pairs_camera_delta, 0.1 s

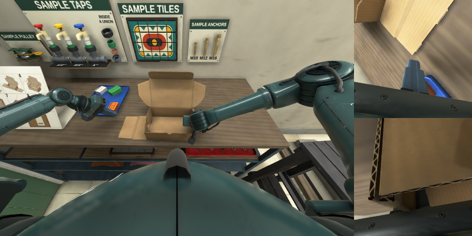R 83 18 618, 2 4 100, -100 -2 2, 9. L -322 -22 602, 50 26 82, -77 56 29, 0. Base. Head 0 50. Camera 1313, 0 -64 -77

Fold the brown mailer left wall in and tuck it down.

R: position x=+0 y=+0 z=+0 rotation rx=+0.4 ry=+0.0 rz=+0.0 grip=-9 | L: position x=+0 y=+4 z=+5 rotation rx=+0.3 ry=+0.1 rz=+0.3 | base forward=+0 left=+0 turn_left=+0.0
